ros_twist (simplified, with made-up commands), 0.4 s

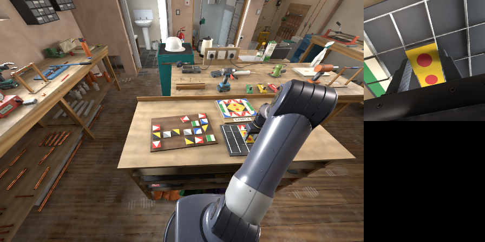R 471 -268 43, 1 0 -100, -4 100 0, 47. Base. Camera 21 152 674, 69 -1 -72, -1 -100 0

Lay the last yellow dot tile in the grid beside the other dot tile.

twist: {linear: {x: -0.002, y: -0.002, z: -0.022}, angular: {x: 0.00, y: 0.00, z: 0.00}}
gripper: {position: 0.041}
cmd_vel: {linear: {x: 0.000, y: 0.000}, angular: {z: 0.000}}
